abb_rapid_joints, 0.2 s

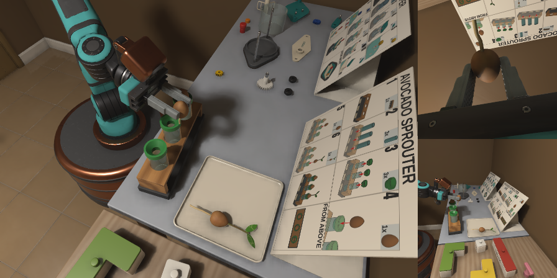R joints 38 -21 126 98 27 -104, 571 -277 1072, 97 -19 -17, 20 98 0, 34. Camera 762 -615 1474, -20 56 -80, 94 35 1
MoveAbsJ [38.4,-20.5,125.9,98.5,27.1,-104.3], vmax, fine, tool0;
g_MoveTo 33.9;

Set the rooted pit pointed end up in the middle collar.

MoveAbsJ [41.8,-23.5,131.2,114.2,36.2,-119.6], vmax, fine, tool0;
g_MoveTo 0.0;
